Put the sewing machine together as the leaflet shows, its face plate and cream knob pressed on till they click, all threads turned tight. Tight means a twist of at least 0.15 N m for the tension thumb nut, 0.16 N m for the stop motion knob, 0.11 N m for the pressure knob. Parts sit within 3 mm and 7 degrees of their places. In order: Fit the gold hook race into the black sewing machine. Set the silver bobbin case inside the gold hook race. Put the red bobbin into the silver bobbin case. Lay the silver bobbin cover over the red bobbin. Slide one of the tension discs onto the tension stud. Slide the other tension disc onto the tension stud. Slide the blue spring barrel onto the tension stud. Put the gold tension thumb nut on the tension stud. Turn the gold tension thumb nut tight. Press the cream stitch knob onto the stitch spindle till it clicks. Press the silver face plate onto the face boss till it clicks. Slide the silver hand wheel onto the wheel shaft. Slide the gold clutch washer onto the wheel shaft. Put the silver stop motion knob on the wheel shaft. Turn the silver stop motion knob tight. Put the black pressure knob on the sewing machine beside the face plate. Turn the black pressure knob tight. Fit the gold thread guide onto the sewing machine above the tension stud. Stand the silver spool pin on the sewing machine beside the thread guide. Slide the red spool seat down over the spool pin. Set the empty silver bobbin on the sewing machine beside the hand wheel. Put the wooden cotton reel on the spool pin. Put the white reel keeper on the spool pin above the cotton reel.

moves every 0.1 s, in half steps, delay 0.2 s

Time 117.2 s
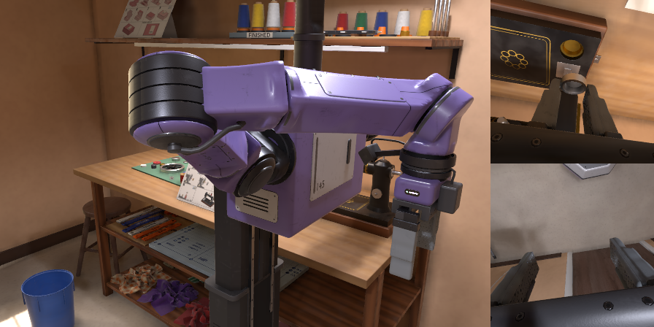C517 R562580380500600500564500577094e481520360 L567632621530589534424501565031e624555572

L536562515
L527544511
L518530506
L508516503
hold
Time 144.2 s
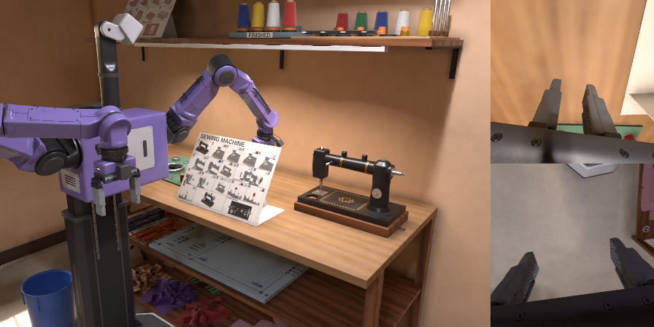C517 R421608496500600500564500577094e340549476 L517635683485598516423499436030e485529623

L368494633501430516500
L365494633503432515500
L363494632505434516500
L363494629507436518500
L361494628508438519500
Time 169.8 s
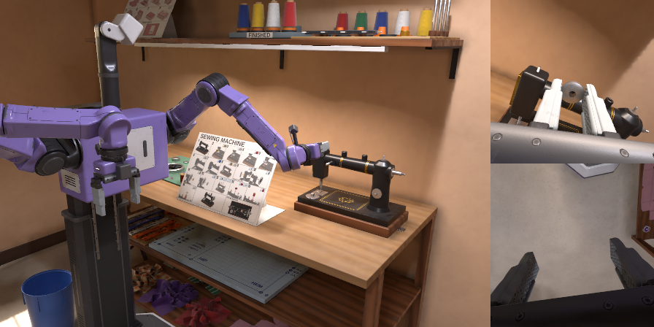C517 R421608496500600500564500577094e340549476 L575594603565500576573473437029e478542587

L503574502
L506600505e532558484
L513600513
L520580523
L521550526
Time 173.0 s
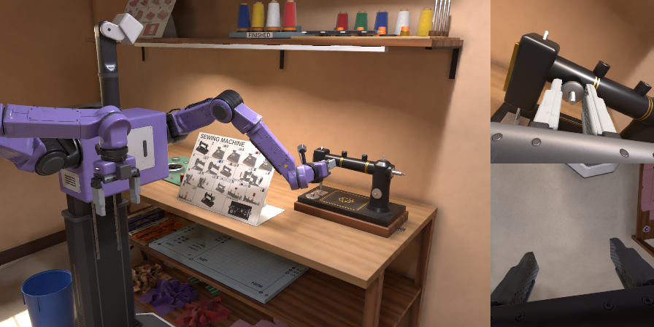C517 R421608496500600500564500577094e340549476 L585613614565500576573474437029e489556588

L509500512
L510500510
L510498510
L508498509
hold
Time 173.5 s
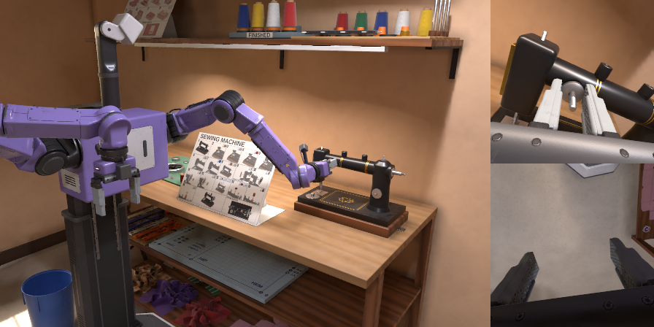C517 R421608496500600500564500577094e340549476 L587613616565500576573474437029e491557589

hold
hold
hold
L502500501500500500513
hold
hold
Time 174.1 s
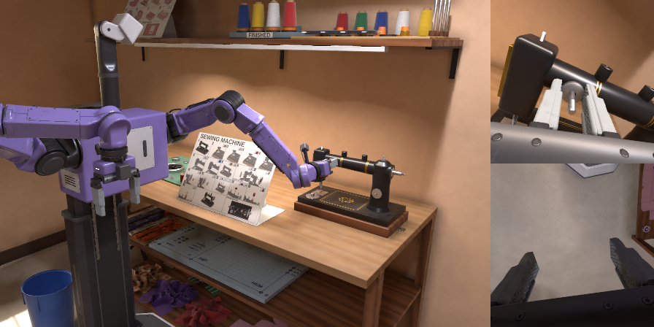C517 R421608496500600500564500577094e339549476 L587613617565500576574474437034e491557589

hold
L495500496
L490500490e496494499
L480500477e490492493
L466500462e484492485
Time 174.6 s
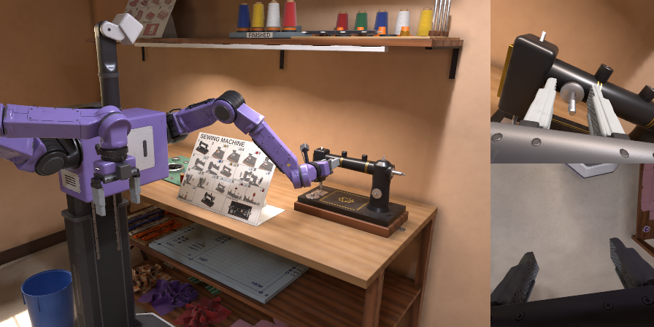C517 R421608496500600500564500577094e340549476 L586613616565500576573474437042e491557589

L456498446500502503500
L450496431499504504500
L454488412499514512500
L458484390496526522500
L467480369494538534503e454432505
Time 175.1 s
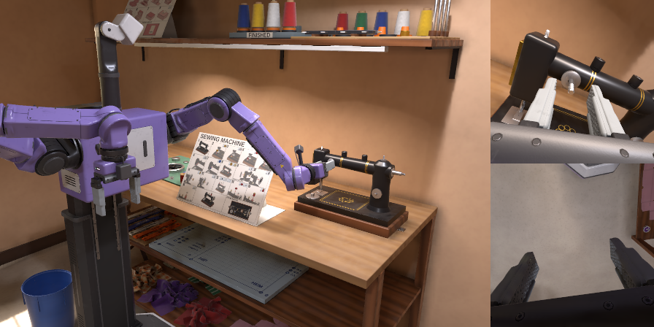C517 R421608496500600500564500577094e340549476 L579613606567501574572476436042e485554585

L470482351492548540500e459426521
L472488345492554544500e468430531
L471498347492556544500e478440536
L470494381492546544500e489444547
L469480436489526544500
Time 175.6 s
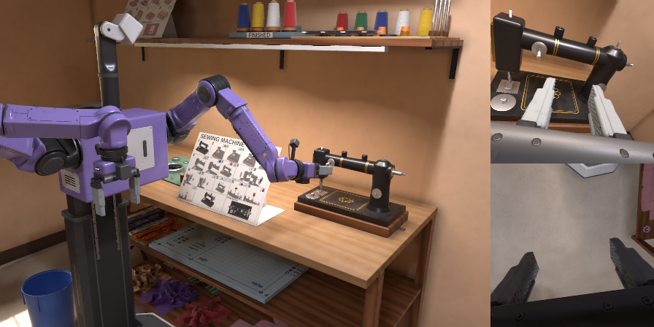C517 R421608496500600500564500577094e340549476 L572610576584526548552490415045e478541588

L466458502489500547500
L464436563487474550500
L462422605488456551500
L459412625489448554500e506456603
L458410634491444554500e507468593
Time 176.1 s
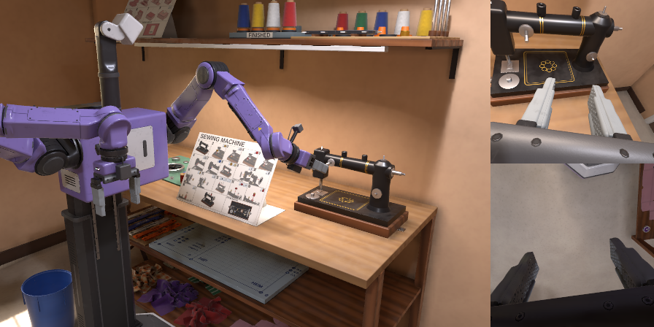C517 R421608496500600500564500577094e340549476 L566600580568554550559500419045e477530603

L455408634493442555500e508480579
L455410634494440554500e509488560
L455412634495440552500e510496546
L457432638496438548500
L459462645497438540500
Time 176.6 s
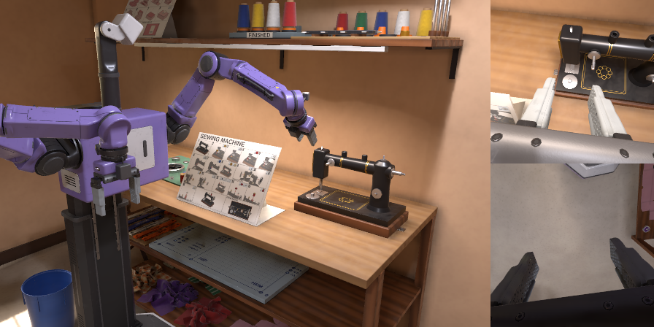C517 R421608496500600500564500577094e340549476 L558584603528572564580519443045e478525618

L462500652497438533500
L462532658498438526500
L457556661499436522500
L448570659498434519500
L438578654498432519500e524518567
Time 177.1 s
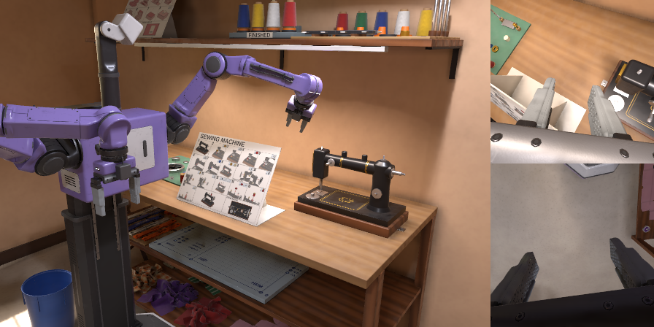C517 R421608496500600500564500577094e339549476 L551584632485575564590537477045e482526626

L426582645498432519500e523522568
L418584636500430520500e523524568
L410586627500428520500e521528564
L404584615500428520500
L397582605500426520500
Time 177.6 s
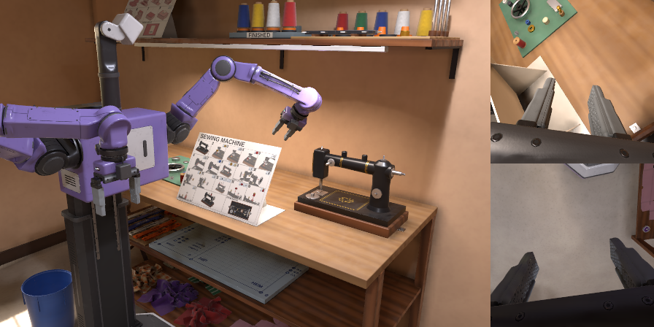C517 R421608496500600500564500577094e340549476 L537599660449572548586548518045e487530639

L394578592501426518500
L392576581501426518500e517532543
L392574568504424518500e520534533
L394570560507424518500
L397566552508424516500
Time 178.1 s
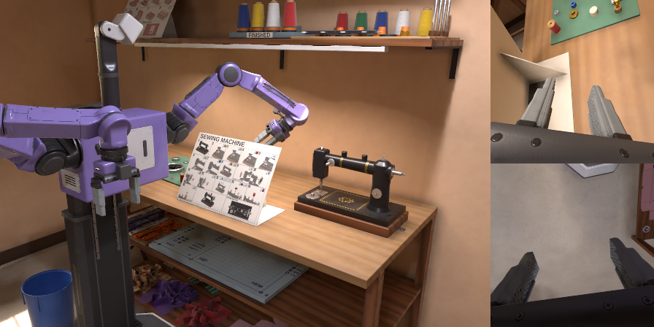C517 R421608496500600500564500577094e340549476 L517615679424563515559558556045e490536649

L399562546511424516500
L404560540512422514500
L409556536515422514500
L416554531517424513500
L422550529519424515500
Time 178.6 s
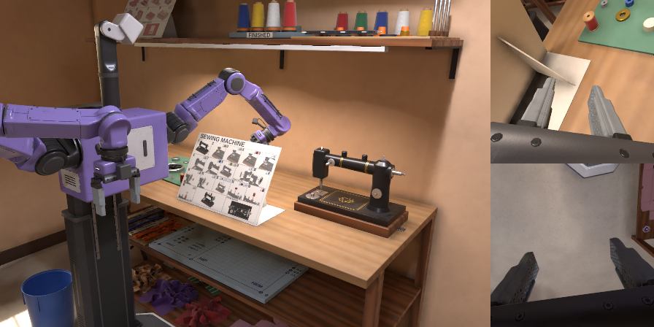C517 R421608496500600500564500577094e340549476 L497627688420556477517557580045e492544658

L430548529520426513500e508542532
L436544531524426511500e508540529
L440542535527428511500e505540529
L445540539530428510500
L449538544533428510500
